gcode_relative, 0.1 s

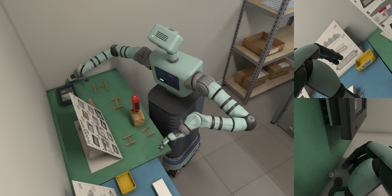R 406 -738 21, -22 -58 -78, 93 -35 0, 11, tips 14 22 90, 14 55 92, 5 37 63. L 463 266 149, 43 -12 -89, -86 23 -45, 81, tips 13 10 103, 18 -89 104, 3 -89 105. Base. Camera 985 637 1165, -51 -48 -71, -66 75 -4

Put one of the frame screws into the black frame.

T1 G91 G1 X-0.5 Y-0.2 Z-0.8 A0.0 B0.3 C0.3 S9.7
T1 M100 (thumb) 0.1 -0.6 1.8
T1 M100 (index) -1.0 1.6 1.0
T1 M100 (middle) 0.0 0.0 1.0
